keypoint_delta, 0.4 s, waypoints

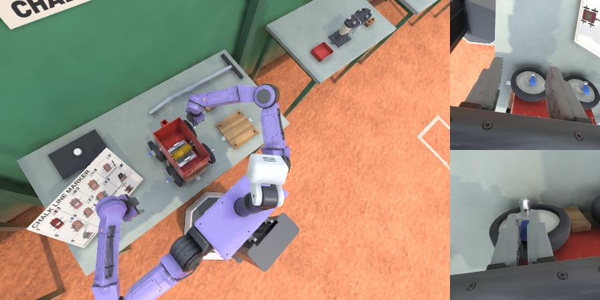R 14 1178 561, 0 100 0, 63 0 -78, 12. L -215 1060 97, 20 97 15, -63 0 78, 52. Base. Camera 1321, 14 93 32, 99 -15 0

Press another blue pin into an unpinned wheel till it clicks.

R502527500506500492490501511 L500500500 B500500500
